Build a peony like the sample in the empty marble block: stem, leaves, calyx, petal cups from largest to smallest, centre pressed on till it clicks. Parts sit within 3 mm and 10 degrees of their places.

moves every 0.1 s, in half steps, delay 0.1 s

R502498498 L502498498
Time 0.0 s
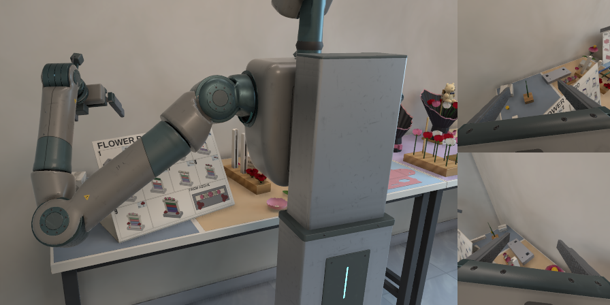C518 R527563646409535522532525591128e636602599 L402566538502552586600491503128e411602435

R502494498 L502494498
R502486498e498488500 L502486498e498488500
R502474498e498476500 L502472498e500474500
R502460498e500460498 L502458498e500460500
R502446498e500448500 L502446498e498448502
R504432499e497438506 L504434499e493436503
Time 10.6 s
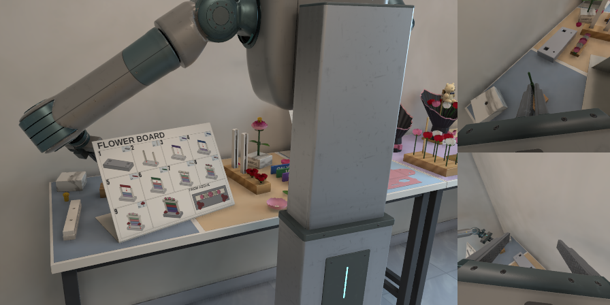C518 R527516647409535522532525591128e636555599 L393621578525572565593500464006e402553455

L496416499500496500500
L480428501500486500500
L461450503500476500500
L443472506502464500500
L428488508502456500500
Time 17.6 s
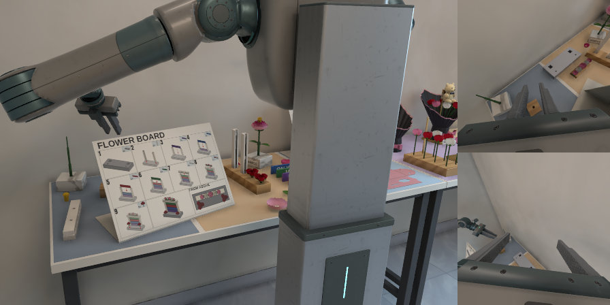C518 R527516647409535522532525591128e636554599 L400590580510574567599502484030e394536450

hold
B500496500
B501483500
R506498499 B502467500
B503456500
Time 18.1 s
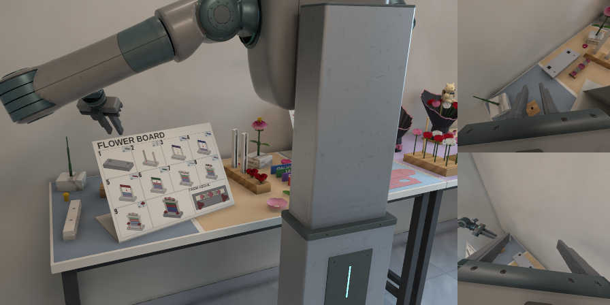C518 R529515647409536523532524592128e638555600 L403590581511573567599501483030e397536450

B503454500
B503462500
B502477500
L485504492500500498500
hold
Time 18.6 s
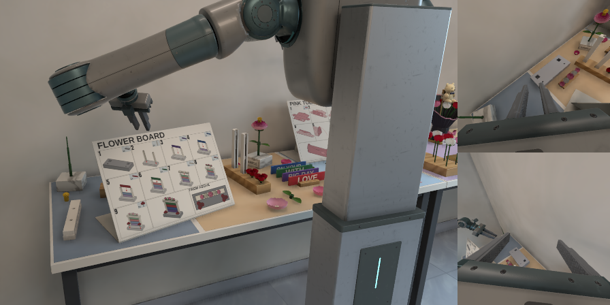C518 R551516657409535522532525591128e657554608 L424589590509574567599503483030e415536458

hold
hold
hold
hold
hold
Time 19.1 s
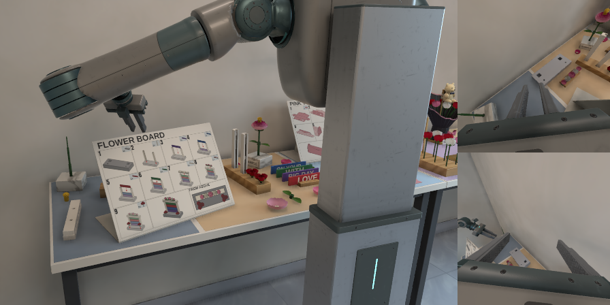C518 R548516655409535523532525591128e656554608 L421589588510574567599501483030e414535458

hold
hold
hold
hold
hold
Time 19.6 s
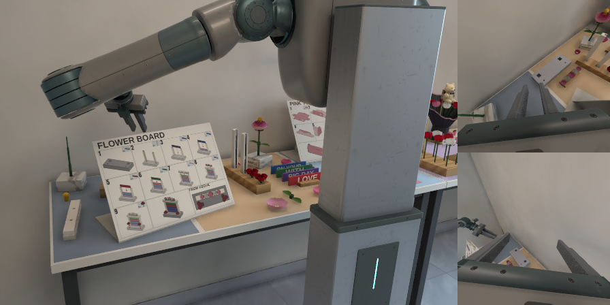C518 R547516655409535522532524591128e656554608 L421590588510574567599501483030e415535458

L504472499500504500500
L506444499500506500500
L512404498500512502500
L525378497498516502500
L547364497498522502500
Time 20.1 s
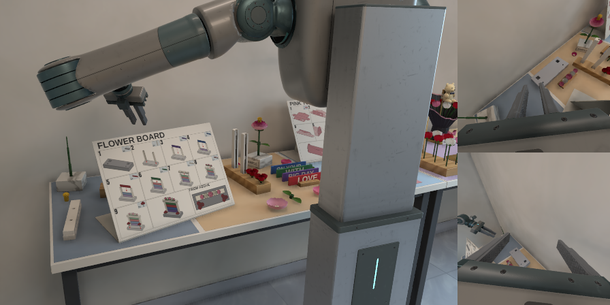C518 R547516655409535522532525591128e656554608 L422581589513574566598502479030e413531458

L571368496498526500500
L600388496498530500500
L624416495498530500500
L644454494498528502500
L654484496498526502500
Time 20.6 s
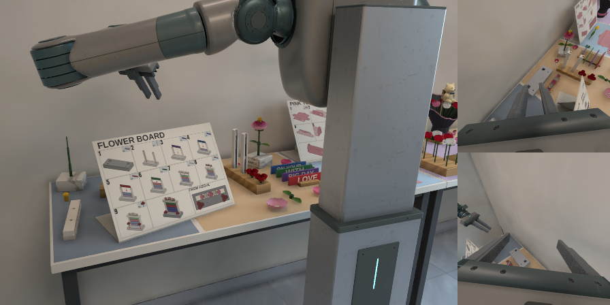C518 R548516655409535523532525591128e656554608 L438559588524575562593502462030e409520463

L658510496498524500500
L656526498500522500500
L656536498500520500500
L654542498500520500500
L654542498498520500500
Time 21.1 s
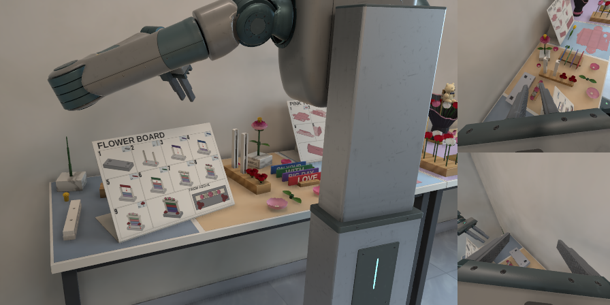C518 R548516655409535523532525591128e656554608 L468562588532576557586502449030e411534475

L654544496498520500500
L654544496498520500500
L652544495498518500500
L652544495498518500500
L652544495500518500500
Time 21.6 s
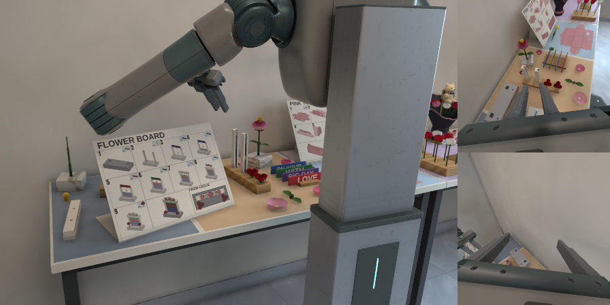C518 R548516655409535523532525591128e656554608 L498571588539577551578502438030e421554493

L652544497500520502500
L652544495500520502500
L650548495498520502500
L648550493498520500500
L645560488498520500500
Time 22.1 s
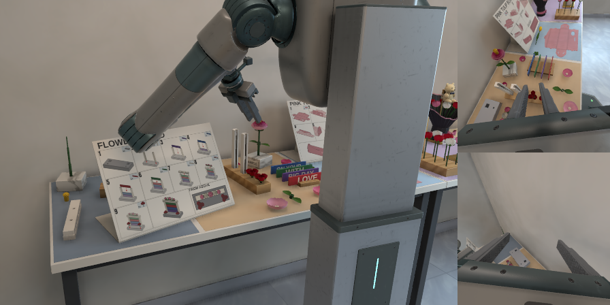C518 R548516655409535523532525591128e656554608 L528581588544577545570502428030e439571511

L638570481498522500500
L627586472498522500500
L612598463498524500500
L591614454498524500500
L568624447498526502500
